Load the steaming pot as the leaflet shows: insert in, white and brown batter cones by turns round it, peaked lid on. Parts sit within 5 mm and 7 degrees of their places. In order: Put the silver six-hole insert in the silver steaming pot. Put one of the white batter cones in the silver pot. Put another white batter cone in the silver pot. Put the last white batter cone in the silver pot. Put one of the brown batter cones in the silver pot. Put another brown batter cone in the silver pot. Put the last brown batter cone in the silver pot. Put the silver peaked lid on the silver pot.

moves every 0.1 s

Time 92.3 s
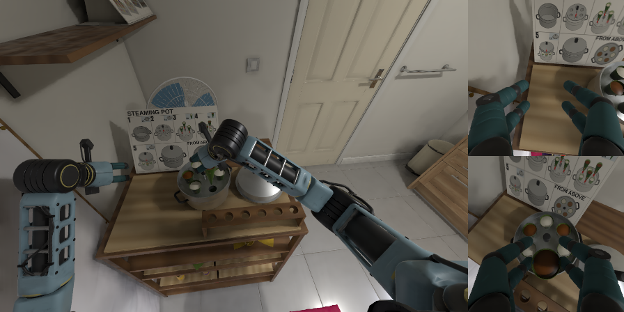C543 R477600354464579550581500559038t519473631i519527631m481528631r481472631e561592302 L405603342487574566598500518051t518534631i519466631m481466631r481534631e415613247

hold
Rr500506499
Rm500494499
Rm500494498
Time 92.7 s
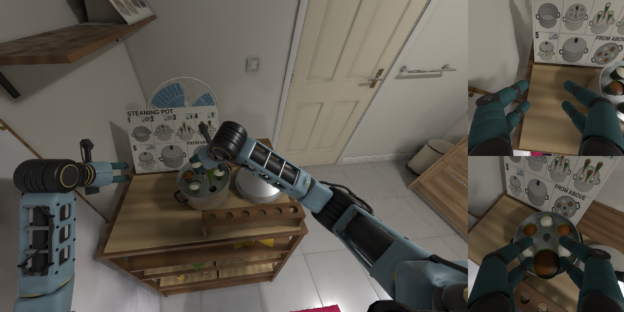C543 R477601354464579550581500559038t519473631i519527631m481528631r481472631e561593302 L405603342488574566598500518051t518534631i519466631m481466631r481534631e415613247

hold
R502500499r500506498
hold
Rm500494499
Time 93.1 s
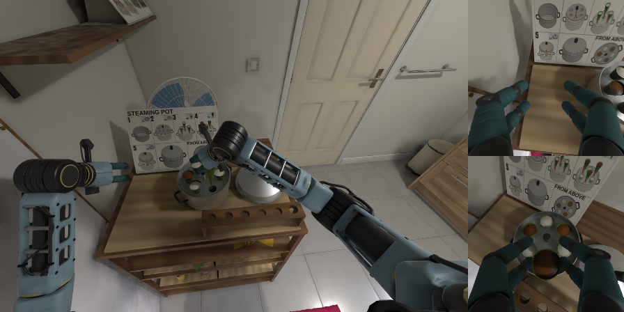C543 R477601354463579550581500559038t519473631i519527631m481528631r481472631e561593302 L405603342488574566598500518051t518534631i519466631m481466631r481534631e414613247

hold
Rm500493499
Rr500506499
hold
R501502499r500507499
R501511500
R502521501
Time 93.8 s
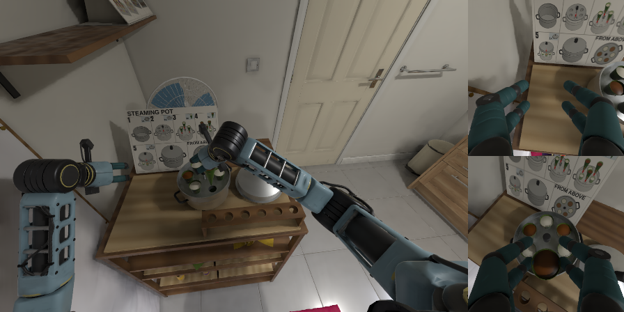C543 R477602354463579550581500559038t519473631i519527631m481528631r481472631e562593302 L405603342488574566598500518051t518534631i519466631m481466631r481534631e415613247

R502533501m500493499
R502541500r500507499
R501546499
R501545499t500498500i500502500m500495499r500505499
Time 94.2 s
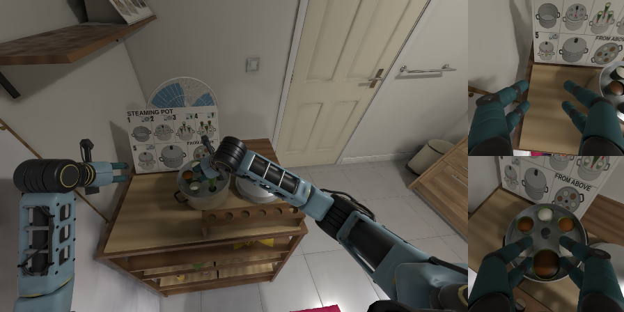C543 R477614355464579550581500559038t519473631i519527631m481528631r481472631e564597298 L405603342488574566598500518051t518534631i519466631m481466631r481534631e414613247

R501538499e502512490
R501528498
R501517498
R501509499t500496501i500504500m500499500r500501500
